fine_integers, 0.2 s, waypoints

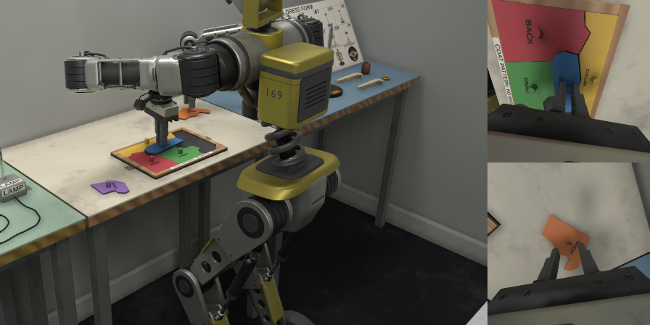R 496 -235 42, 0 0 -100, 90 -44 1, 36. L 358 34 36, 0 0 -100, 98 -21 0, 11. Base. Camera -795 1159 767, 54 -71 -45, -79 -62 4
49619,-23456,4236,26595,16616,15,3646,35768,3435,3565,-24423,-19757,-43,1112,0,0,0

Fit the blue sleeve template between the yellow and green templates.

49675,-23373,2736,26659,16656,-54,3646,35857,3388,3265,-24510,-19645,-46,33,3,1,0
